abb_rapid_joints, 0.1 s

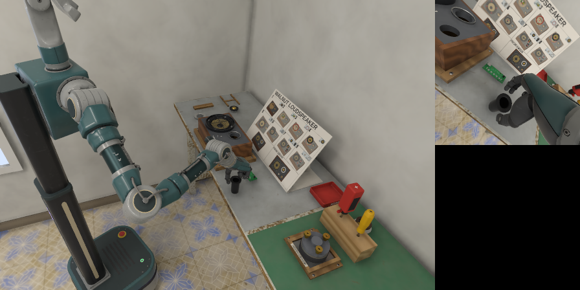R joints -12 56 10 105 44 -60 22, 464 -439 78, -1 1 -100, 98 -22 -1, 58, tips 15 10 125, 24 83 126, 6 83 126, -10 40 66, -21 39 59. Torso joints 771. Base. Camera -180 -970 898, 55 56 -62, 73 -68 3
MoveAbsJ [-12.2,55.8,10.3,104.9,43.7,-60.2,22.3], vmax, fine, tool0;
g_MoveTo 57.8;
Set_thumb [15.1,10.1,124.6];
Set_index [24.1,82.8,125.9];
Set_middle [6.4,83.0,125.6];
Set_ring [-9.6,39.8,65.5];
Set_little [-21.2,39.1,59.5];
Set_torso [770.6];
Set_base [0.0,0.0,0.0];

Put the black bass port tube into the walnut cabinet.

MoveAbsJ [-12.3,55.5,10.1,104.6,43.4,-59.8,22.1], vmax, fine, tool0;
g_MoveTo 57.9;
Set_thumb [15.2,10.7,124.6];
Set_index [24.1,83.0,125.9];
Set_middle [6.4,82.7,125.6];
Set_ring [-9.6,39.8,65.6];
Set_little [-21.0,39.1,59.6];
Set_base [0.2,0.1,0.0];
